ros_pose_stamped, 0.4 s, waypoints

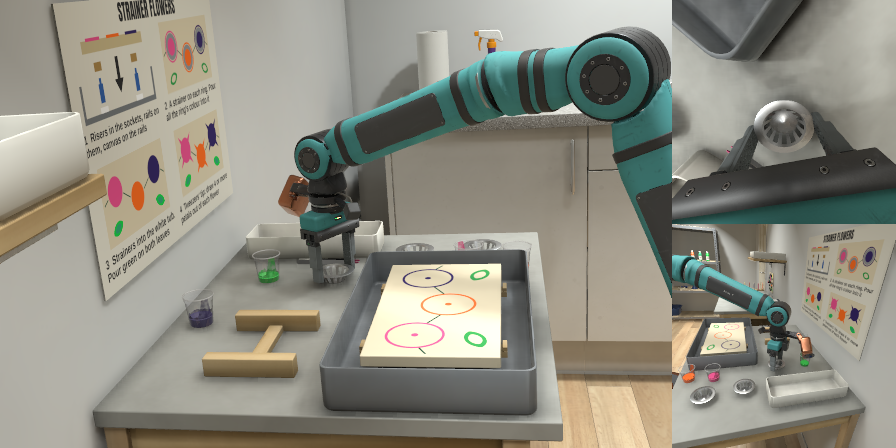R 709 -386 22, 0 0 -100, 65 76 0, 73. Camera 543 1062 550, 10 -95 -29, -99 -8 -8
pose: {position: {x: 0.7092, y: -0.3863, z: 0.0220}, orientation: {x: -0.343, y: -0.939, z: 0.000, w: 0.002}}
gripper: {position: 0.0735}

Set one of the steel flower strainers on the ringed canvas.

pose: {position: {x: 0.7018, y: -0.3684, z: 0.0768}, orientation: {x: -0.325, y: -0.946, z: 0.001, w: -0.001}}
gripper: {position: 0.0675}
